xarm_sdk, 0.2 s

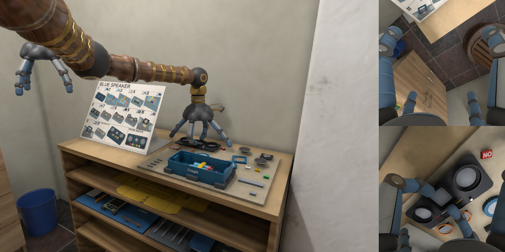R 814 -279 23, -1 -3 -100, -98 19 0, 43, tips 0 -33 163, 142 0 160, 0 30 162, -141 0 162. L 610 297 261, 0 0 -100, 0 -100 0, 195, tips 0 110 179, 110 0 179, 0 -110 179, -110 0 179. Camera -52 -509 373, 91 29 -29, 30 -95 1
right.set_servo_cartesian([814.0, -279.1, 22.7, 180.0, -1.8, -101.2])
right.set_gripper_position(188)
right.move_thumb(0.0, -32.9, 162.8)
right.move_index(142.4, -0.2, 160.4)
right.move_middle(0.1, 29.9, 162.3)
right.move_ring(-140.9, -0.2, 161.8)
left.set_servo_cartesian([609.7, 296.6, 261.5, 180.0, 0.1, 0.0])
left.set_gripper_position(850)
left.move_thumb(0.0, 109.8, 178.8)
left.move_index(109.8, 0.0, 178.8)
left.move_middle(0.0, -109.8, 178.8)
left.move_ring(-109.8, 0.0, 178.8)

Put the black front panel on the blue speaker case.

right.set_servo_cartesian([804.0, -282.8, 36.8, 180.1, -1.8, -101.2])
right.set_gripper_position(125)
right.move_thumb(0.0, -30.4, 161.6)
right.move_index(134.3, -0.2, 166.5)
right.move_middle(0.3, 25.9, 160.3)
right.move_ring(-133.4, -0.2, 167.2)
left.set_servo_cartesian([610.1, 296.4, 261.4, 180.0, 0.0, 0.0])
